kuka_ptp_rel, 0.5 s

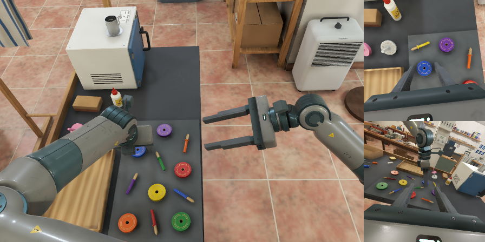R joints 41 -11 -48 91 -123 60 -37, 524 362 147, 3 93 -36, 98 4 17, 68. L joints -51 103 25 105 -101 45 35, 553 582 25, 34 3 -94, 9 -100 0, 68. Torso joints 645. Camera 83 393 773, 61 5 -79, 2 -100 -5

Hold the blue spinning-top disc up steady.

R: PTP_REL {A1 0.02, A2 -0.02, A3 0.00, A4 -0.08, A5 0.03, A6 -0.01, A7 -0.03}
L: PTP_REL {A1 -0.26, A2 0.18, A3 0.00, A4 -0.29, A5 0.46, A6 -0.30, A7 -0.59}
L: GRIP(38.7)
